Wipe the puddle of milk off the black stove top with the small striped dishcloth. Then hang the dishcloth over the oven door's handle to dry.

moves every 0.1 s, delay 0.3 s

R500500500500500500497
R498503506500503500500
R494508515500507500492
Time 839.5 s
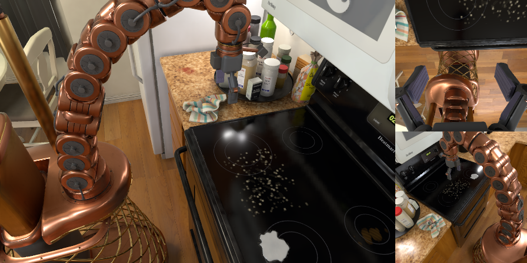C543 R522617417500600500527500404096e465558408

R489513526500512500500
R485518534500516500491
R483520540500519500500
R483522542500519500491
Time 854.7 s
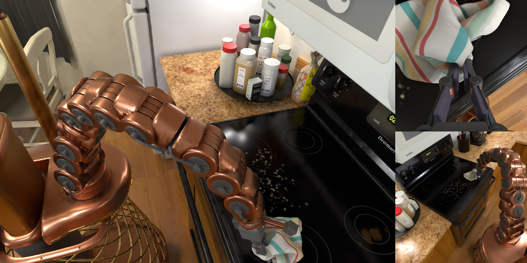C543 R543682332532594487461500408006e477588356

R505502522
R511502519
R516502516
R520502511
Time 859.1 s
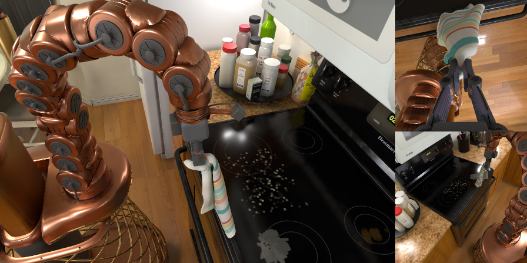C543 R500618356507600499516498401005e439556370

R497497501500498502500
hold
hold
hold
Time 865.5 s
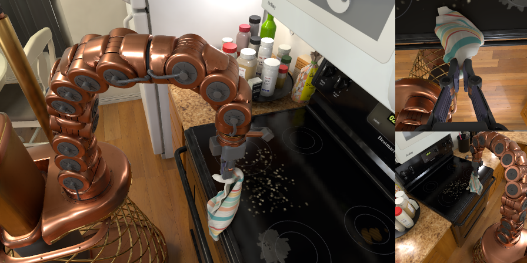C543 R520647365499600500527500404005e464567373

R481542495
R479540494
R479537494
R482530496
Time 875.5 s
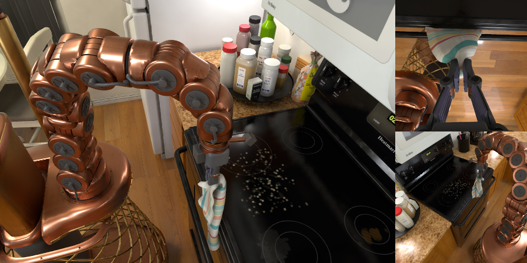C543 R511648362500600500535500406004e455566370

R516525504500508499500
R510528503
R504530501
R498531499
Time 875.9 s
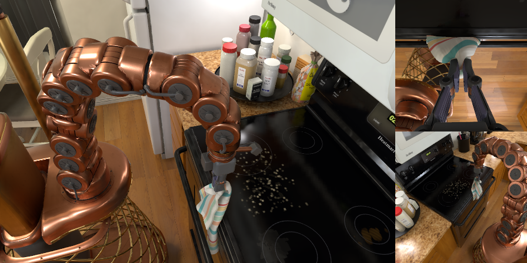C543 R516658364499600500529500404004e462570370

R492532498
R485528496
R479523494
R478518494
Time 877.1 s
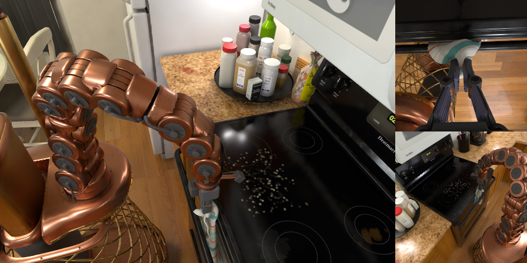C543 R508681361500600500527500404004e462579366

hold
hold
hold
hold
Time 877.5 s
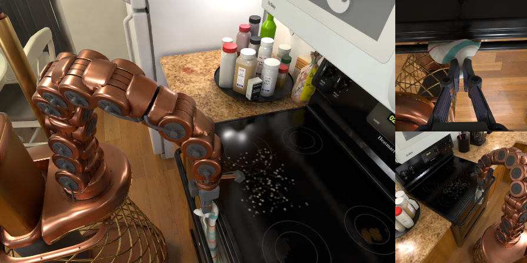C543 R508681361500600500527500404004e462579366

hold
hold
hold
hold
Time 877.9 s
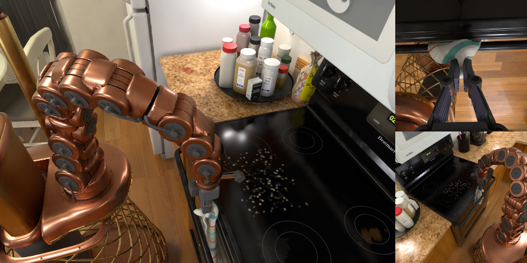C543 R508681361500600500527500404004e462579366

hold
hold
hold
hold
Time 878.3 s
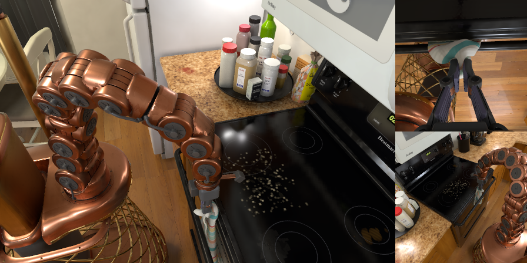C543 R508681361500600500527500404004e462579366

hold
hold
hold
hold
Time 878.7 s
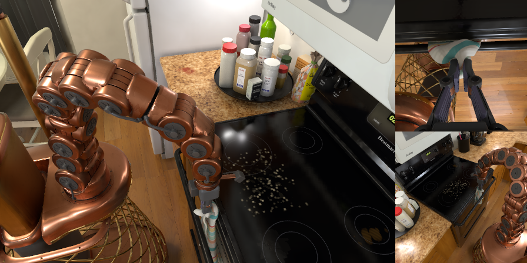C543 R508681361500600500527500404004e462579366

hold
hold
hold
hold
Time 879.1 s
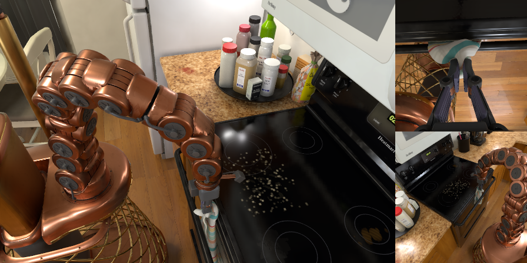C543 R508681361500600500527500404004e462579366

hold
hold
hold
R491506497503501498500
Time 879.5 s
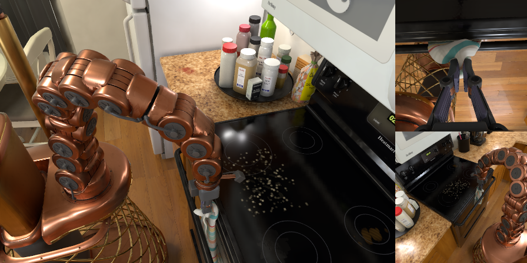C543 R508681361500600500527500404004e462579366

R481513494505501495500
R470519491507501493500
R466524490509501492500
R466529490509500491500
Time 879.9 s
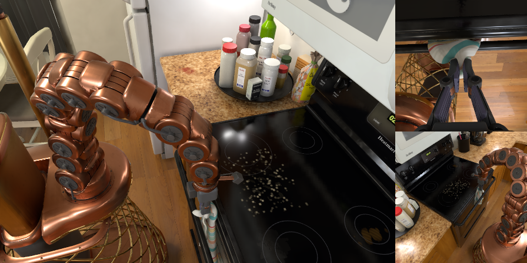C543 R505683361502600502527501404004e461579364

R471533491509501491500
R479537494508501492500
R486540495508501493500
R494542498507501494500
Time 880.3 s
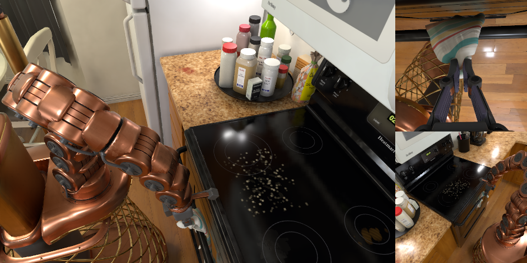C543 R492694357514598514527510404004e446585351

R499542499505502494500
R502543501504502495500
R503542501504501495500
R503543500504501495500
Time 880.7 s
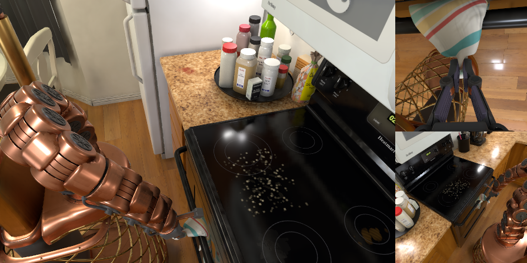C543 R488711355524594524527517405004e439600336

R503543500504501495500
R504542500504502496500
R503541500504502496500
R503533500503501497500
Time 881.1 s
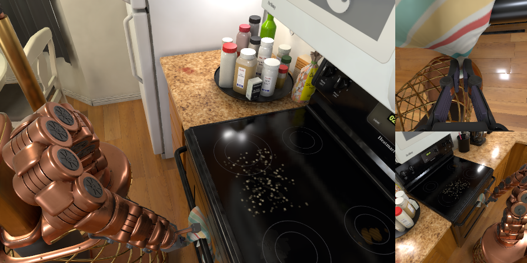C543 R489729356531590530526522406004e442617325

R502525501502500498500
R500513501501500499500
hold
R500500500
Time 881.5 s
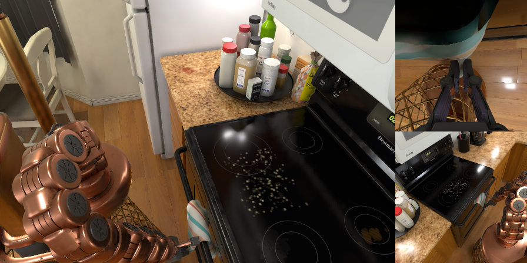C543 R490744355537587534526525407004e442636316

hold
hold
hold
hold
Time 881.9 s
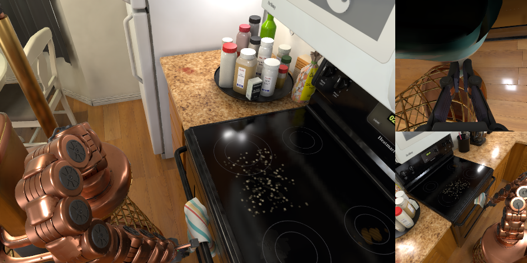C543 R490746356537586534526526407004e442640315

hold
hold
hold
hold
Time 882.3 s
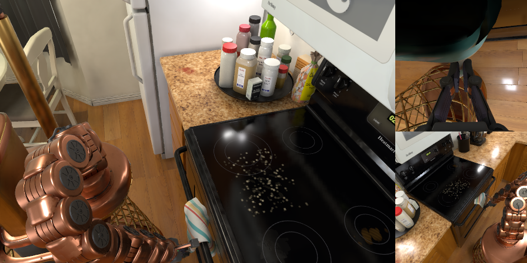C543 R490746356537586534526526407004e442640315

hold
hold
hold
R500500500500500500531
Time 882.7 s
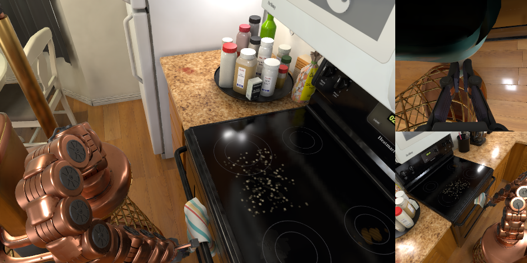C543 R490746356537586534526526407004e442640315

hold
hold
hold
hold
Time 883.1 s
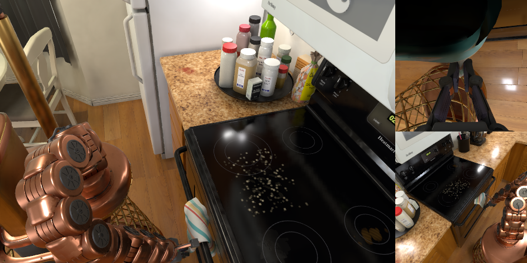C543 R490746356537586534526526407008e442640315

hold
R499499500500500500516
R492495496
R482489491500500500535
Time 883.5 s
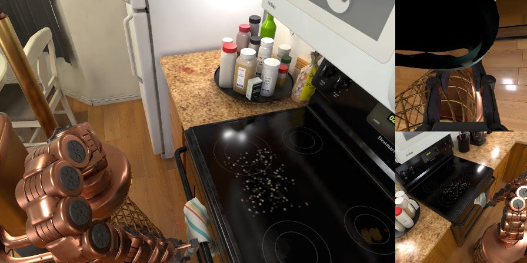C543 R490746356537586534526526407035e442640315

R473478486
R468467484501500500539
R471459483
R478455484500500501530
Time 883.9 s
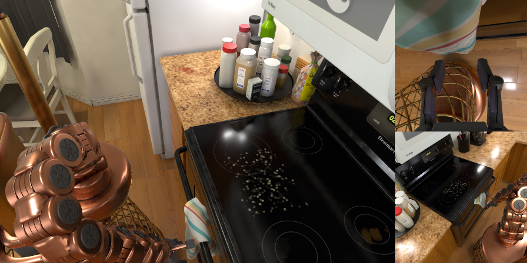C543 R485743353538586534526525407053e438638314

R485461489500499501500
R489470493
R494483496
hold
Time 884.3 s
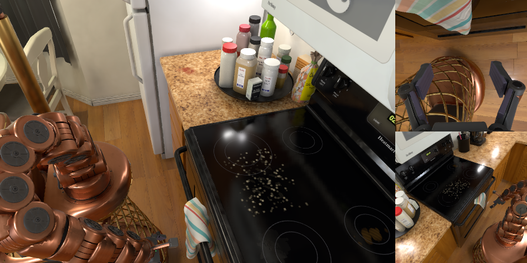C543 R474726347538586533525525407088e418625316

hold
hold
hold
hold
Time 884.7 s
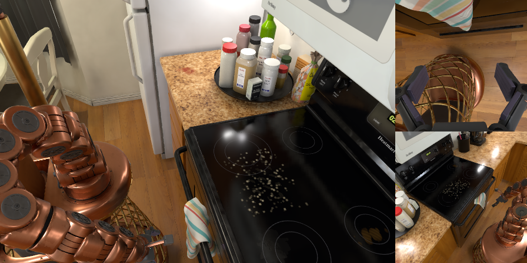C543 R472720346537586534526526407096e410619319

hold
hold
hold
hold
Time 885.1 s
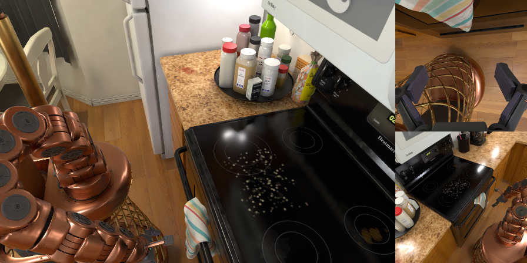C543 R472720346537586534526526407096e411619319

hold
hold
hold
hold
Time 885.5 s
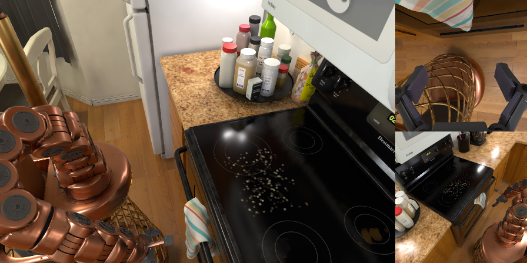C543 R472720346537586534526526407096e411619319

hold
hold
hold
hold
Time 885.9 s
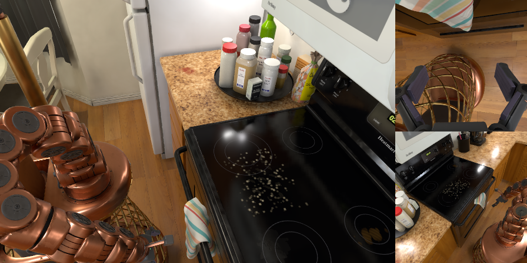C543 R472720346537586534526526407096e411619319

hold
hold
hold
hold
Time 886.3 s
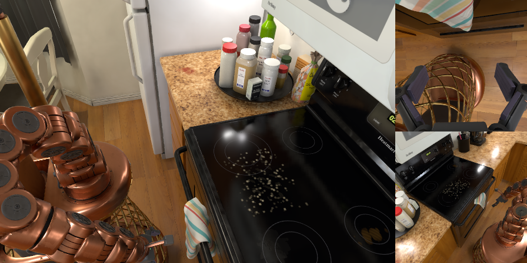C543 R472720346537586534526526407096e411619319

done
